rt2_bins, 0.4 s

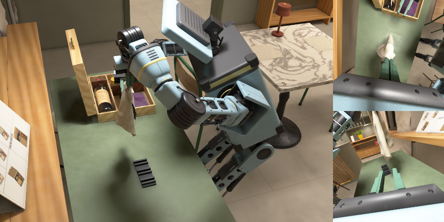R 482 -61 216, 5 98 -20, 100 -6 -2, 24. L 479 160 413, 3 -18 -98, -99 -15 0, 2. Base. Camera 546 1307 1192, -14 -77 -62, -99 16 3

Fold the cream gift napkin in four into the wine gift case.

0 128 128 128 128 128 128 199 128 128 128 128 128 128 249 128 128 128
